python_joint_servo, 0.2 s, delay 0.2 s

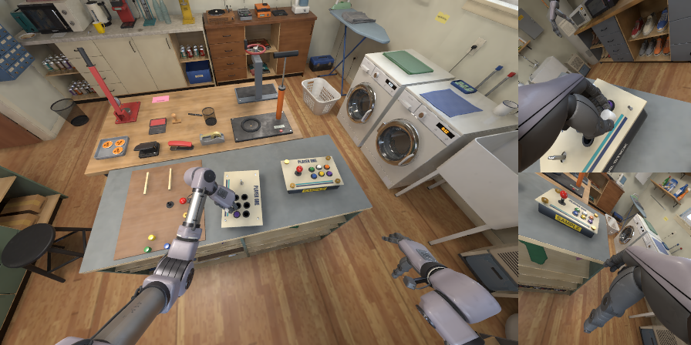R joints -30 65 126 28 -50 44, 398 -420 194, 0 0 -100, 100 0 0, 96, tips 15 -12 123, 26 105 124, 5 106 125, -16 106 122, -40 102 103. L joints 22 6 84 45 -110 -88, 481 213 100, 0 0 -100, 17 99 0, 16, tips 15 -31 124, 22 -62 125, 5 -62 125, -12 -42 56, -28 -39 51. Torso joints 775. Base. Head 11 57. Camera 228 14 855, 53 11 -84, 20 -98 0
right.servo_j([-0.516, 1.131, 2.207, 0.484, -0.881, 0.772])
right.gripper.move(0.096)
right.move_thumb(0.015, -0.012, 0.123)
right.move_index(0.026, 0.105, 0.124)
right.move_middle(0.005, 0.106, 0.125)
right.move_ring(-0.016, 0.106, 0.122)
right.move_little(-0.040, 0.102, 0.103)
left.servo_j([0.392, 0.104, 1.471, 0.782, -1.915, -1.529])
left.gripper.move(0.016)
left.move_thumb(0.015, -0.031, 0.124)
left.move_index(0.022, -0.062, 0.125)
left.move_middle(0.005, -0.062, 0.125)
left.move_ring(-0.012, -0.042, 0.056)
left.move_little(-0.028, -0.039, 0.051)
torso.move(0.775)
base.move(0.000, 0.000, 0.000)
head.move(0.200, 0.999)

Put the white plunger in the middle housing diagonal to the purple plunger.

right.servo_j([-0.517, 1.130, 2.208, 0.486, -0.880, 0.772])
left.servo_j([0.506, -0.056, 1.303, 0.614, -1.818, -1.503])
left.gripper.move(0.002)
left.move_thumb(0.016, -0.048, 0.119)
left.move_index(0.021, -0.053, 0.123)
left.move_middle(0.005, -0.054, 0.122)
left.move_little(-0.027, -0.039, 0.051)
head.move(0.197, 1.000)
